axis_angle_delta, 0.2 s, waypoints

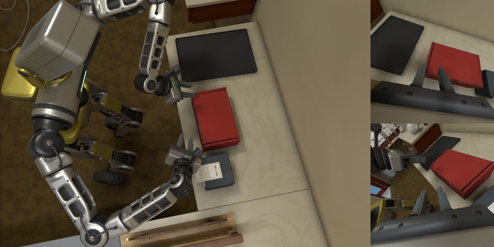R 453 -112 182, -3 84 -54, 94 -16 -29, 26. L 447 86 163, 68 27 -68, 36 -93 0, 30. Base. Camera 493 -390 1204, -4 31 -95, 99 11 -1

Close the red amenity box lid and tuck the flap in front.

right position: -0.9 -2.5 -1.6; rotation: 0.60 0.37 -0.71 27.8
left position: 0.3 -0.3 -0.1; rotation: -0.01 0.14 -0.99 3.5; gripper: 0.0
base: 0.0 0.0 0.0
